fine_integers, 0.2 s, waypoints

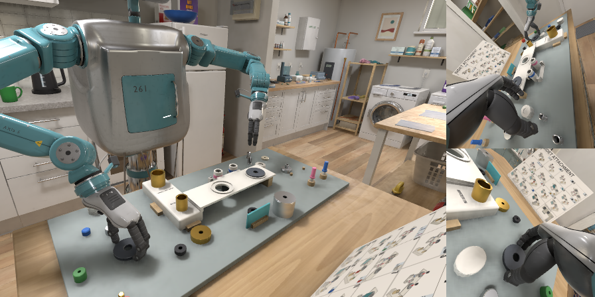R 481 -282 28, 1 1 -100, 97 26 1, 60, tips 15 8 124, 24 82 126, 6 82 125. L 384 257 122, 1 -1 -100, -64 77 -2, 66, tips 15 -6 125, 24 -87 126, 6 -87 126. Base. Camera 898 -439 436, -63 67 -39, 71 70 5
48073,-28225,2843,19162,24888,120,5965,1518,766,12450,2358,8238,12559,590,8224,12521,38370,25747,12246,-10649,29446,-210,6562,1542,-646,12453,2362,-8685,12577,648,-8732,12556,0,0,0

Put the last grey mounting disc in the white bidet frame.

48094,-28241,2749,19161,24882,132,4088,1518,1294,12449,2358,7681,12559,606,7672,12522,38387,25741,12246,-10649,29446,-207,6579,1551,-623,12452,2359,-8706,12576,643,-8795,12557,-4,6,0
